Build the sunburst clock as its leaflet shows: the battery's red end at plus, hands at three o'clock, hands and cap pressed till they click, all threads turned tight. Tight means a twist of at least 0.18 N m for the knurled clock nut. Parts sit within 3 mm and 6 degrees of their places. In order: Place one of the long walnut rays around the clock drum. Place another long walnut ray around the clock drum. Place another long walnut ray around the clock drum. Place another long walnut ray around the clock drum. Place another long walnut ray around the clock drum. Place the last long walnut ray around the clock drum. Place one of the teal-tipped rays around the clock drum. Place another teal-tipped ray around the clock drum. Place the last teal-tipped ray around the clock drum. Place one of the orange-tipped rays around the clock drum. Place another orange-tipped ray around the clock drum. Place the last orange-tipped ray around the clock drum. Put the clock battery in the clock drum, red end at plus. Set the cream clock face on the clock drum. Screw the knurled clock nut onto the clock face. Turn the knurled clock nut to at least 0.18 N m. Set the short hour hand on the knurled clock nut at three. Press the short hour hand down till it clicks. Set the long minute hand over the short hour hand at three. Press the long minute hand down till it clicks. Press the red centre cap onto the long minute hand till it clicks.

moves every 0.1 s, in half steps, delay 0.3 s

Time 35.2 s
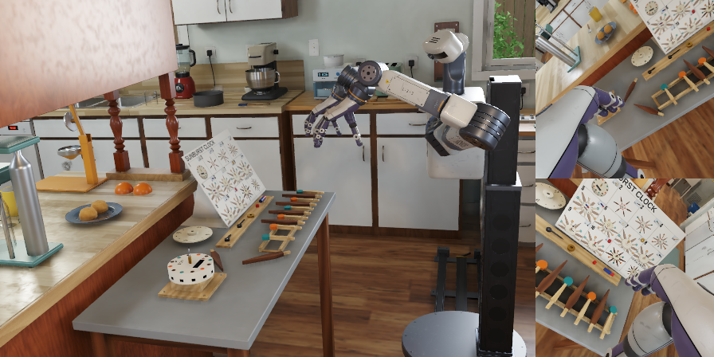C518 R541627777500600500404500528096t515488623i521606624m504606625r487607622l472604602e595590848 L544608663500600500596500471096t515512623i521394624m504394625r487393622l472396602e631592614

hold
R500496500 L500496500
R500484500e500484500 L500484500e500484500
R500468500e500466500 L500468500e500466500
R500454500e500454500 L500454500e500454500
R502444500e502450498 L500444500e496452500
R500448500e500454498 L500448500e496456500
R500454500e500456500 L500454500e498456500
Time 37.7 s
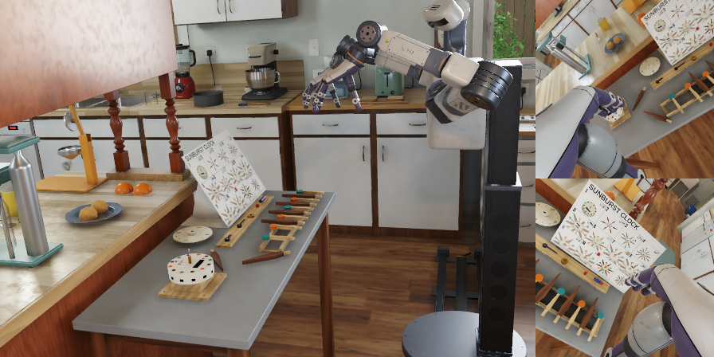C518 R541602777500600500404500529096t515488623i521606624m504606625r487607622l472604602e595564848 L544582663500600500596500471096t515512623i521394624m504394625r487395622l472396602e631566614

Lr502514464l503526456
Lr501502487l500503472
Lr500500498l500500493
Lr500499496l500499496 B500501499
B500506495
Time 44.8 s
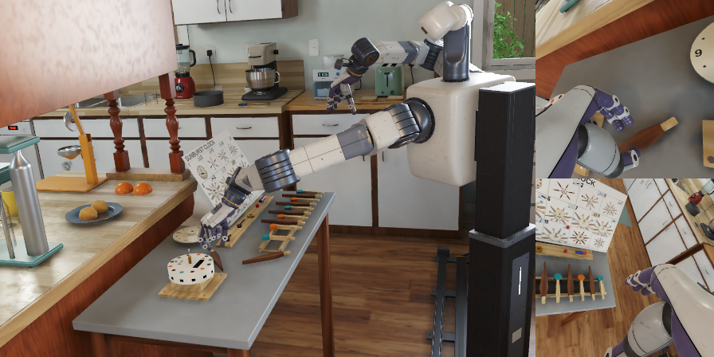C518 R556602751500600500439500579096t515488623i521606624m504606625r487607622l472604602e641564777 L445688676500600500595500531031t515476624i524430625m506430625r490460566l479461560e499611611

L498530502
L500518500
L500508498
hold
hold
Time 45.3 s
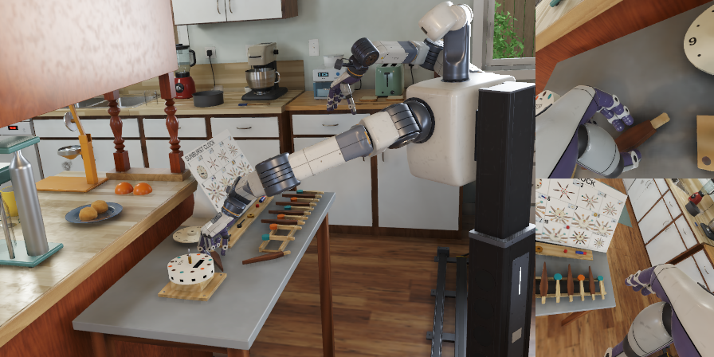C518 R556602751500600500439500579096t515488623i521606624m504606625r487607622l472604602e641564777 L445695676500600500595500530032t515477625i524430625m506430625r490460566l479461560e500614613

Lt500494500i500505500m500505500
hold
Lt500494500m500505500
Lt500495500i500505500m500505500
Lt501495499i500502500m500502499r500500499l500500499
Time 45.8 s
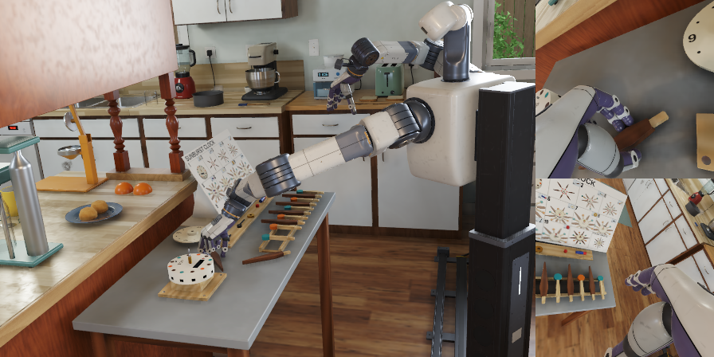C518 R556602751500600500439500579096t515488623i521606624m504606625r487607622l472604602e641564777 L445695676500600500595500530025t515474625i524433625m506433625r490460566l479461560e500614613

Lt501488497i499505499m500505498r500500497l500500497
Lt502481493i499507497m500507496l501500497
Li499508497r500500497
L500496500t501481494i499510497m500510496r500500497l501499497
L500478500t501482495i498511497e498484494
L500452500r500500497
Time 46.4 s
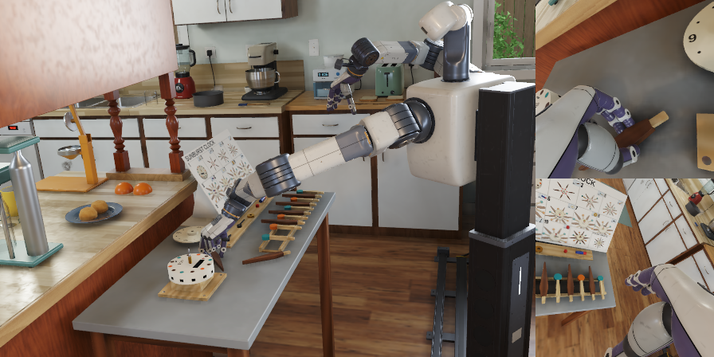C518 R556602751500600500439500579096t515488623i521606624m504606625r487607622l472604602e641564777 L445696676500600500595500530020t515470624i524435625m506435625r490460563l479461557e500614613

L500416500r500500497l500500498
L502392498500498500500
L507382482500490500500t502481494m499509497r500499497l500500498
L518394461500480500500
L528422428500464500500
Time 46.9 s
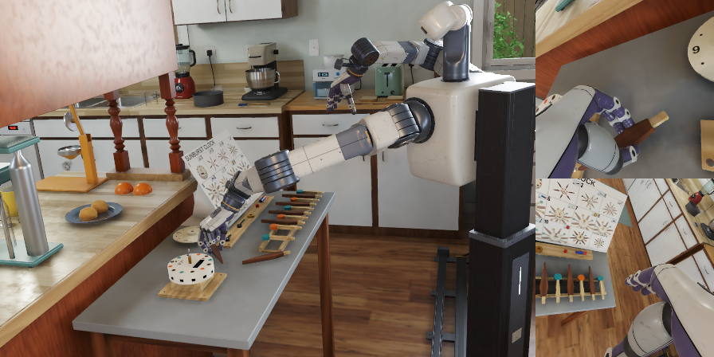C518 R556602751500600500439500579096t515488623i521606624m504606625r487607622l472604602e641564777 L445683676500600500595500530020t515470624i523436625m506436625r491460559l479460554e499608609

L538450401500448498500r499499499l500499499
L545478385500440498500
L549494379500436498500
L551502377500436500500r500499499l500499499
L549508381500436500500
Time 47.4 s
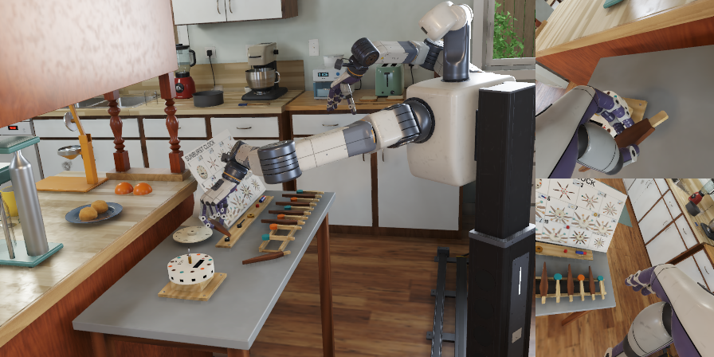C518 R556602751500600500439500579096t515488623i521606624m504606625r487607622l472604602e641564777 L453662657500600500579500561020t515470624i523436625m506436625r490458557l479459552e503599595

L547528385498440498500
L540552399498446498500
L528580428500462498500
L516592459500478498500
L507582482500490498500
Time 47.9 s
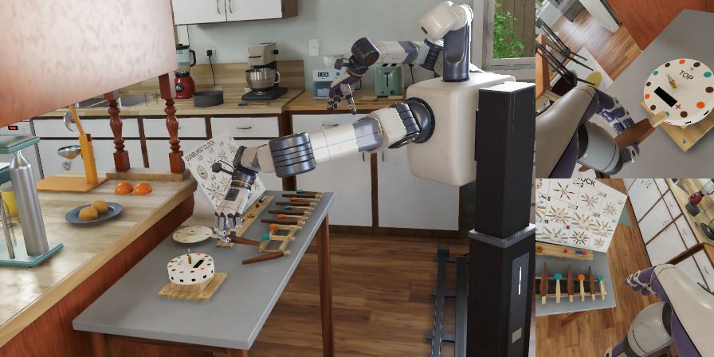C518 R556602751500600500439500579096t515488623i521606624m504606625r487607622l472604602e641564777 L464666630499600500542500591020t515470624i523436625m506436625r490457556l478458551e511591582

L502558496
L500528500
hold
hold
hold
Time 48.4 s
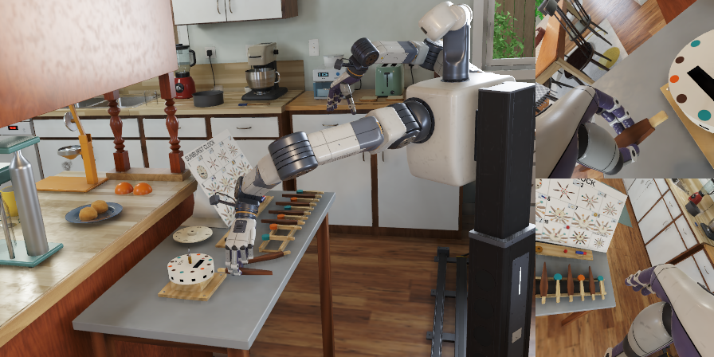C518 R556602751500600500439500579096t515488623i521606624m504606625r487607622l472604602e641564777 L467684622500600500528500596020t515470624i523436625m506436625r490457556l478458551e509595585

hold
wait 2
L494498500498506500500
L490498501498510500500t501481494
L488500501
L488500503
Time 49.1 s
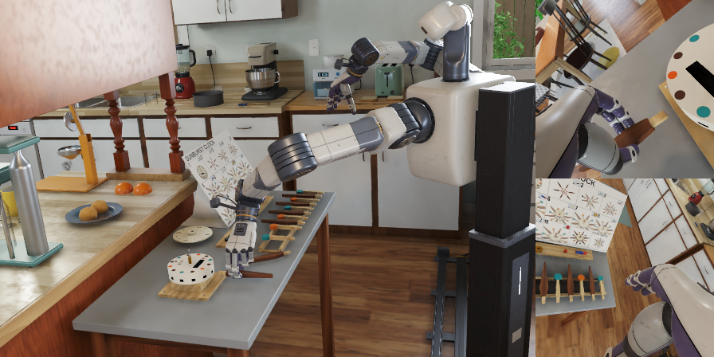C518 R556602751500600500439500579096t515488623i521606624m504606625r487607622l472604602e641564777 L467684622500600500529500596020t515470624i523436625m506436625r490457556l478458551e509595585

L488500505
L488500505
L490500503
L490500503
L490500505
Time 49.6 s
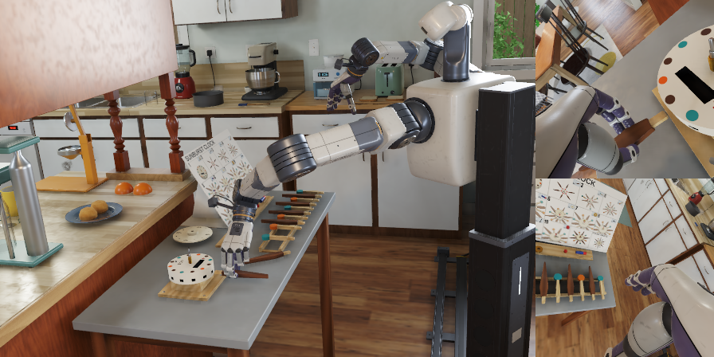C518 R556602751500600500439500579096t515488623i521606624m504606625r487607622l472604602e641564777 L463684623500600499532500595020t515470624i523436625m506436625r490457556l478458551e509596586

L488500505
L488500503
L488500503
L488500505
L488500505
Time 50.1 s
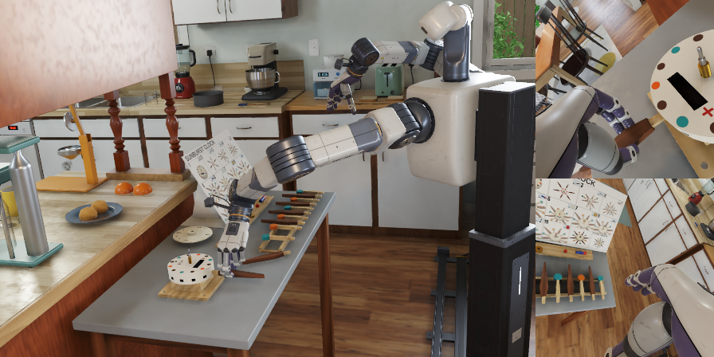C518 R556602751500600500439500579096t515488623i521606624m504606625r487607622l472604602e641564777 L460684624500600499532500595020t515470624i523436625m506436625r490457556l478458551e508597587

L488500503
L490500503500502500500
L490500503
L488500505
L490500503
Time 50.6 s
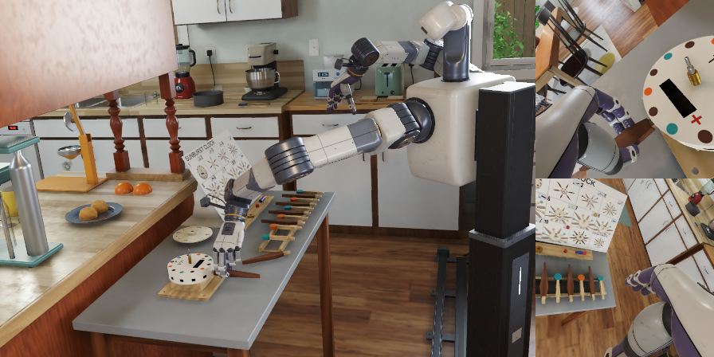C518 R556602751500600500439500579096t515488623i521606624m504606625r487607622l472604602e641564777 L458684625500600499533500595020t515470624i523436625m506436625r490457556l478458551e507598588

hold
hold
Lt501486496i500507498m500506498
Lt500495499i500502499m500502499
Lt500501500i500499500m500499500
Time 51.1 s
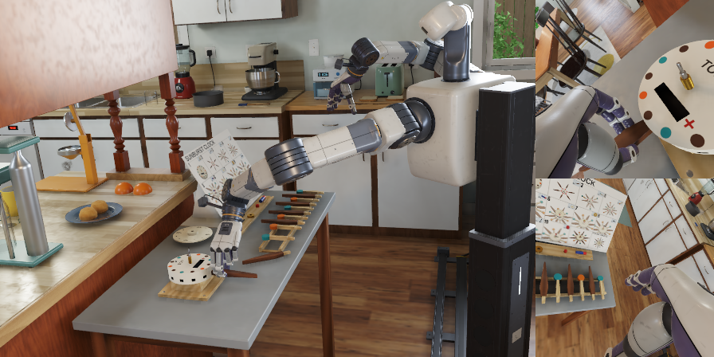C518 R556602751500600500439500579096t515488623i521606624m504606625r487607622l472604602e641564777 L456684625500600499533500594019t514470624i523436625m506436625r490457556l478458551e507598589

Lt500503500i499497500m500497500
Lt500505500i500495500m500495500
Lt501505500i500494500m500495500r500500503l501502502
L500500500i501497500r500501504l501503503
Lt501501500m501499500r500502507l500501504
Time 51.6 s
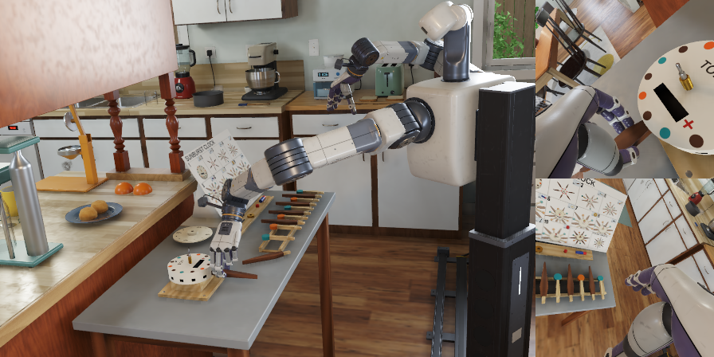C518 R556602751500600500439500579096t515488623i521606624m504606625r487607622l472604602e641564777 L456684625500600500533500594026t514474624i523433625m506433625r490457556l478458551e507598589

L500496500r500501504l500501503
L500480500r500500504l500500502
L502456502500502500500r500500502l500500502
L506430508500510500500r500500502l500500502
L513414515500522500500r500500502
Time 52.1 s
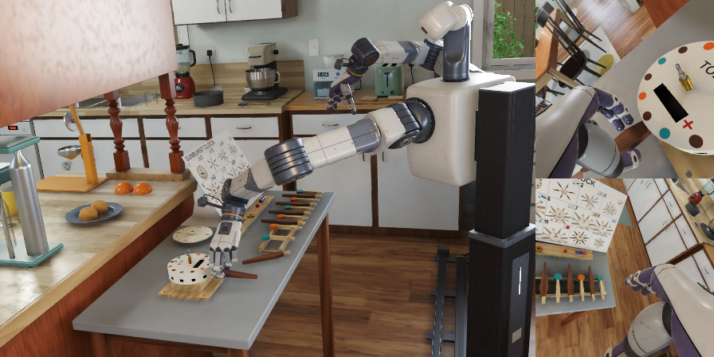C518 R556602751500600500439500579096t515488623i521606624m504606625r487607622l472604602e641564777 L456682625500600499533500594032t515477624i524429625m506430625r490459563l478461556e507598589

L524422529500544500500r500500502l500500502
L533440542500566500500r500501501
Re500500500 L539466550500578500500r500501501l501500502e526478466
L539482554500580500500
L539494554502580500500
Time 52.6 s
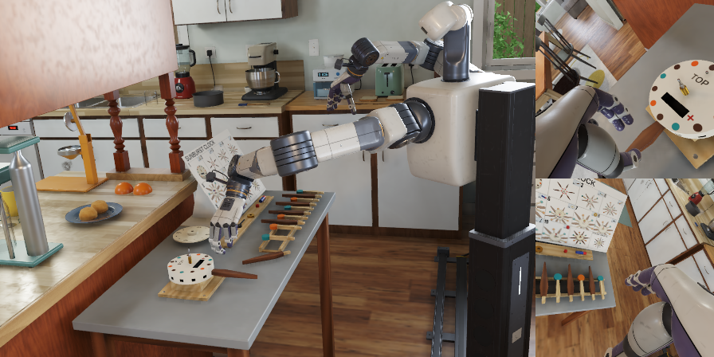C518 R556602751500600500439500579096t515488623i521606624m504606625r487607622l472604602e641564777 L461664632500600499565501576032t515477624i524429625m507430625r490460566l478461559e512590581

L541500552500580500500
L541502552500578500500
L541500554500580500500
L539500554502580498500
L539500552502580498500
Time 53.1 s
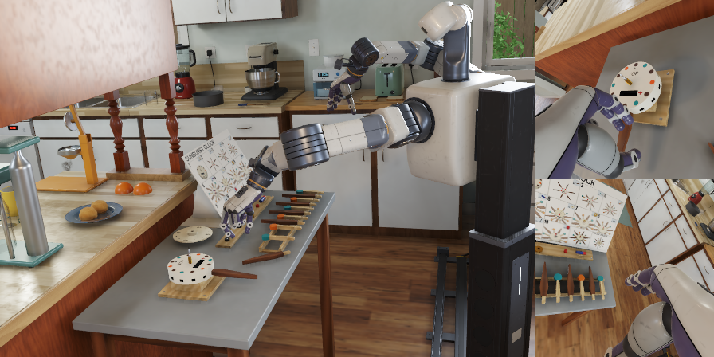C518 R556602751500600500439500579096t515488623i521606624m504606625r487607622l472604602e641564777 L471663644499600499597501523032t515477624i524429625m507430625r490460566l479461560e517586575

L539502552502580500500
L539502552500580500500e509496491
L539506554500580500500
L539514554502580498500
L537532552502578498500
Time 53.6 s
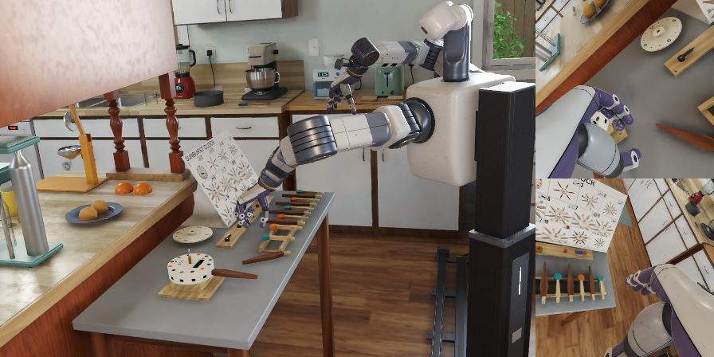C518 R556602751500600500439500579096t515488623i521606624m504606625r487607622l472604602e641564777 L481663658499600499588500453032t515477624i524429625m507430625r490460566l479461560e521582572

L535552550502574498500
L524576539502556500500
L515590523500534500500
L507582510500516500500
L504560504
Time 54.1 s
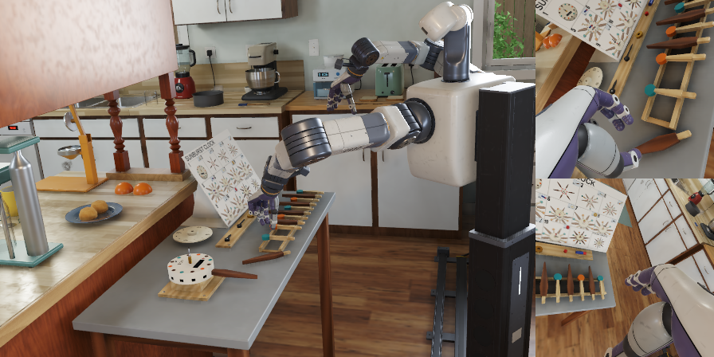C518 R556602751500600500439500579096t515488623i521606624m504606625r487607622l472604602e641564777 L490675671499600500540500408032t515477624i524429625m507430625r490460566l479461560e515586577

L500532500
hold
hold
L500500500500500500500
hold
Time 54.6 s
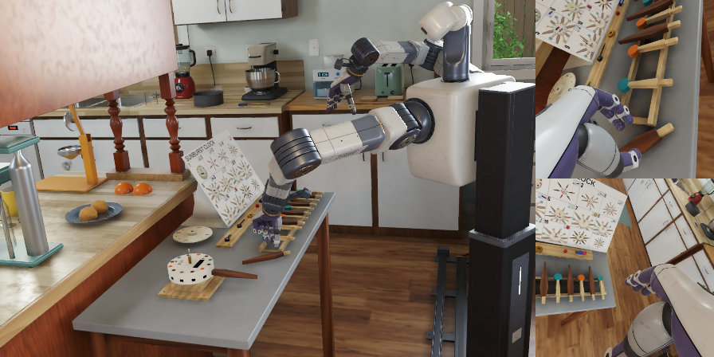C518 R556602751500600500439500579096t515488623i521606624m504606625r487607622l472604602e641565777 L491686672500600500536500407032t515477624i524429625m507430625r490460566l479461560e511592582

L498506498t500496499m500502499
L496516496500502500500t501492499i499503500m500504499r500500498l500500498
L494528496t500497500i500501500m500501500r500500499l500500499
L494536496500502498500t501493499i499503500m500503500r500500498l500500499
L494536498500502498500t500504501i500500501m500498501r500500501l500500501
L496530498
L500522500t499506501i501499500
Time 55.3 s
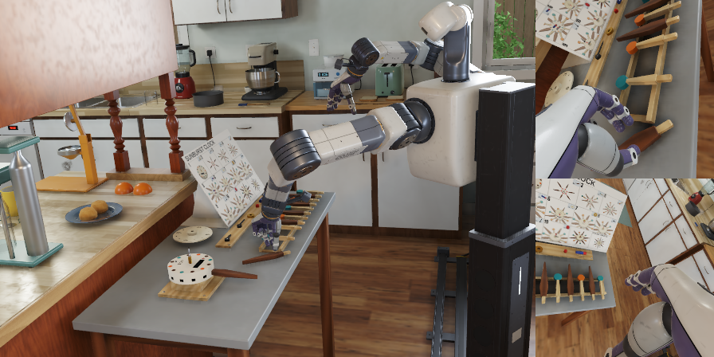C518 R556602751500600500439500579096t515488623i521606624m504606625r487607622l472604602e641565777 L490690672500600500535501406025t515471624i524431625m507432625r490460565l479461558e510594583

hold
hold
hold
Lt500494500i500505500m500506500
hold
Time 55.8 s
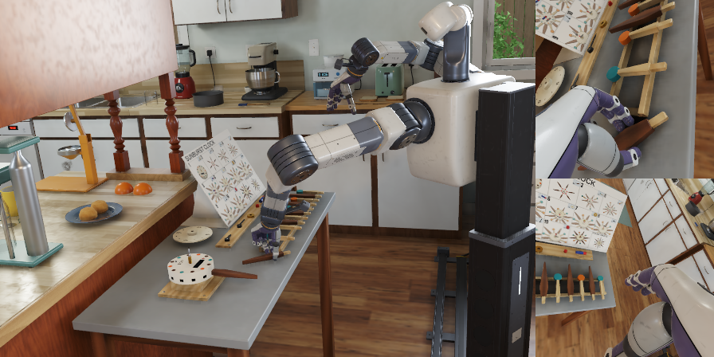C518 R556602751500600500439500579096t515488623i521606624m504606625r487607622l472604602e641565777 L490695671501600500534500406029t515475625i524431625m507431626r490460566l479461559e509596585

Lt500493500i500505500m500506500
Lt500496499i499501500m500502499
Lt501489497i499504499m500504498r500500498l500500499
Lt502482494i498507497m499507496r500500497l501500497
L500498500t502481494i499509497m499509496
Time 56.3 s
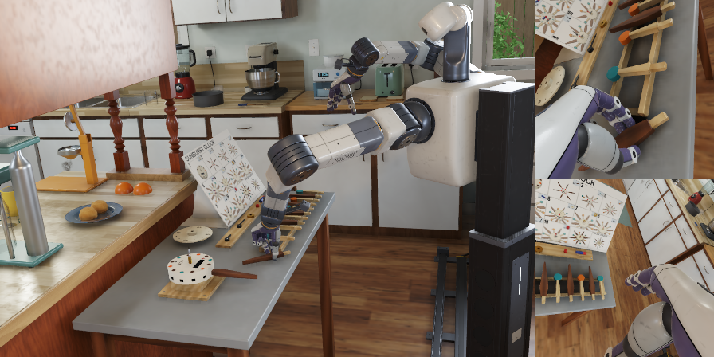C518 R556602751500600500439500579096t515488623i521606624m504606625r487607622l472604602e641565777 L490695671500600500534500406022t515472625i524435626m507435626r490460566l479461559e509596585

L500478500t501481494i499510497m499510496r500500497
L498454500t501482494r500500497l501500498
L498418500l500500498
L498392496500498500500r500500497l500500498
L489384483500490500500r500500497l500500498
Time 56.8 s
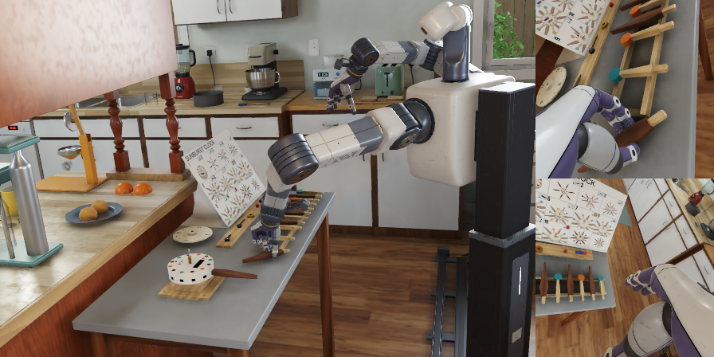C518 R556602751500600500439500579096t515488623i521606624m504606625r487607622l472604602e641565777 L489691671500600500534500406020t515470624i524435625m506435625r490460562l479461556e510594583

L476394465500480500500e543446455
L456422437500464500500r500499498l500499498e551452453
L438454412498450498500
L428478396498440498500
L423492392500438500500m500509497r499499499l500499499
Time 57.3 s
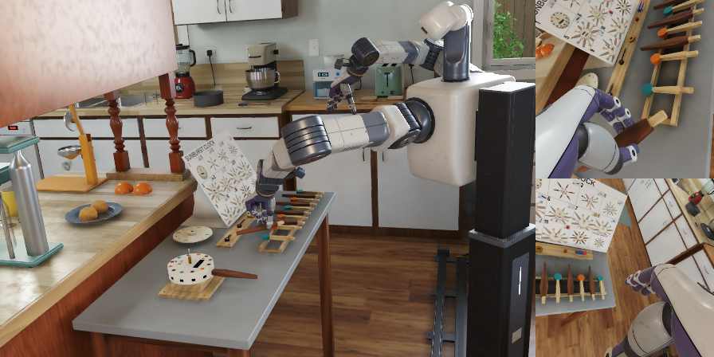C518 R556602751500600500439500579096t515488623i521606624m504606625r487607622l472604602e641564777 L484665664500600500547500412020t515470624i524435625m506435625r491460558l479460553e520581573

L423500390500438500500
L423500390500438500500
L423500390498436500500t501482494r500499499l500499499e519502485
L423500392498436500500e511508489
L423502392498438500500e504512494
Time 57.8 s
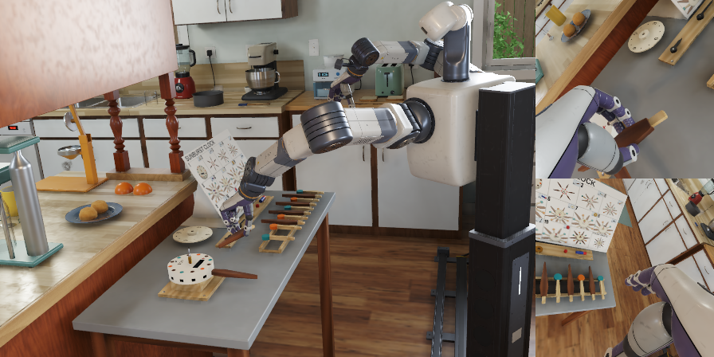C518 R556602751500600500439500579096t515488623i521606624m504606625r487607622l472604602e641564777 L464662634501600501589499454020t515470624i524435625m506435625r490459557l478459552e530574566

L423504390498438500500r500498499
L430522400500442500500
L436544412500448500500
L454574437498462502500
L472594462498478502500
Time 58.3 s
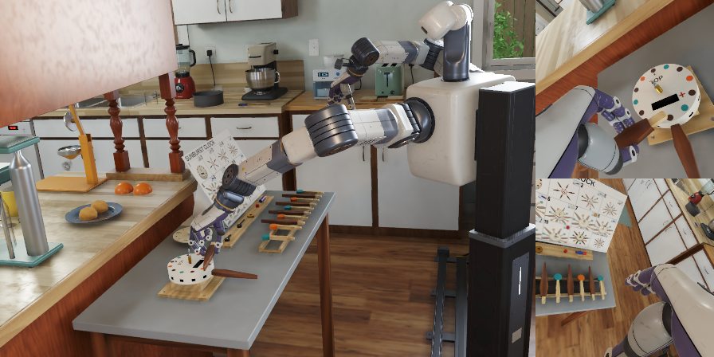C518 R556602751500600500439500579096t515488623i521606624m504606625r487607622l472604602e641564777 L447664609502600501600498502020t515470624i524435625m506435625r490457556l478458551e530576565

L487586485498490500500
L496562496
L502534502
hold
hold
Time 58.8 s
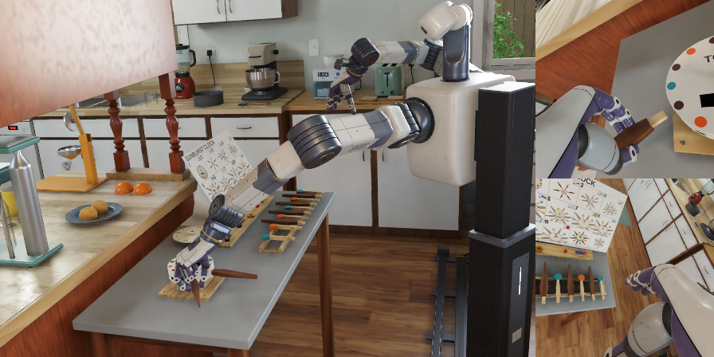C518 R556602751500600500439500579096t515488623i521606624m504606625r487607622l472604602e641564777 L440683599501600501598498522020t515470624i524435625m506435625r490457556l478458551e521584572

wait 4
L500500502
hold
hold
hold
L500500502500502502500
L500498504502504506500
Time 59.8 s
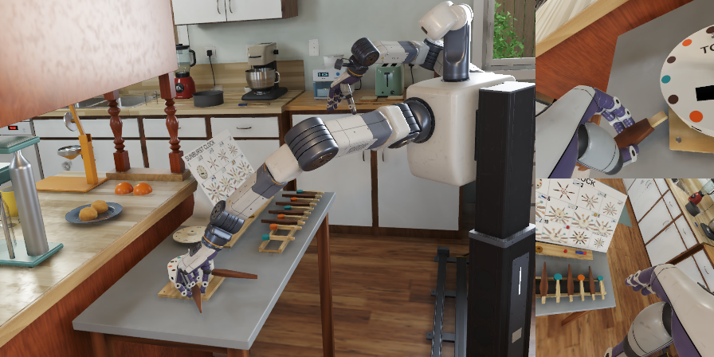C518 R556602751500600500439500579096t515488623i521606624m504606625r487607622l472604602e641564777 L440685599501600500598499522020t515470624i524435625m506435625r490457556l478458551e520584572

L498498506502506506500
L498498508502504504500
L499500510
L499500512
L499500512
L499500512
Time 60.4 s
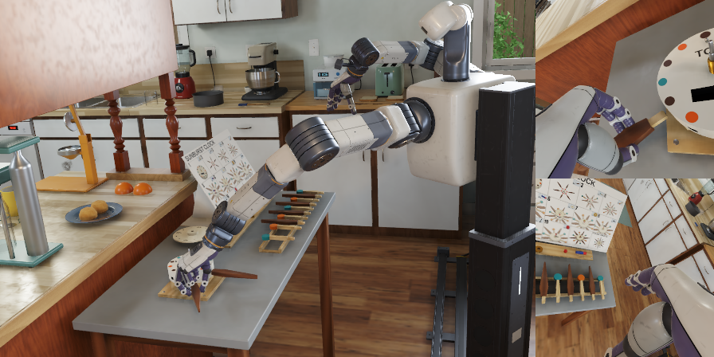C518 R556602751500600500439500579096t515488623i521606624m504606625r487607622l472604602e641564777 L439684601498600502598502519020t515470624i524435625m506435625r490457556l478458551e520584572

L497500512
L497500512
L497500510
L499500510
L497500512
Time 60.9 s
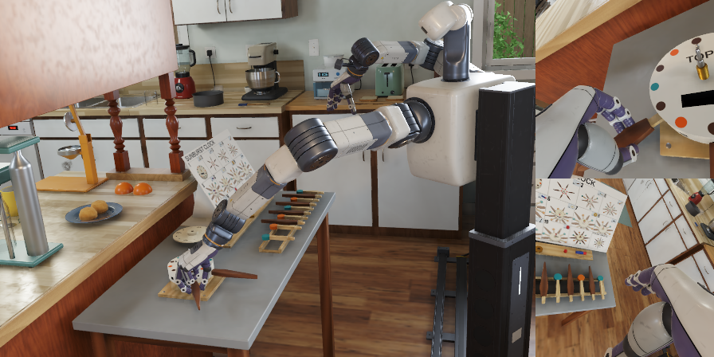C518 R556602751500600500439500579096t515488623i521606624m504606625r487607622l472604602e641564777 L439684604498600502598502519020t515470624i524435625m506435625r490457556l478458551e519585573

L497500512
L497500510500502500500
L499500510
L499500510
hold
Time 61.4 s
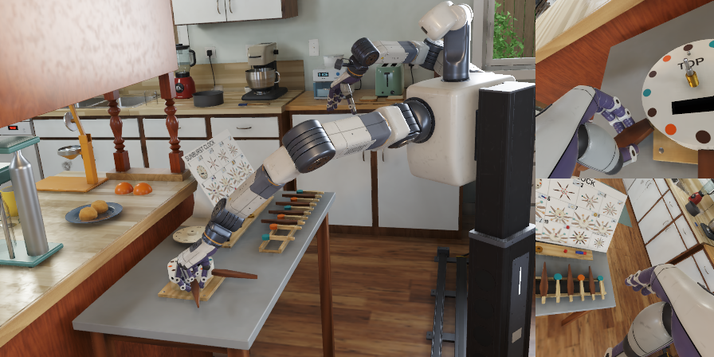C518 R556602751500600500439500579096t515488623i521606624m504606625r487607622l472604602e641564777 L438684607498600502598502519020t515470624i524435625m506435625r490457556l478458551e518586574

hold
L500500504500500500500
hold
hold
L500500504500498500500
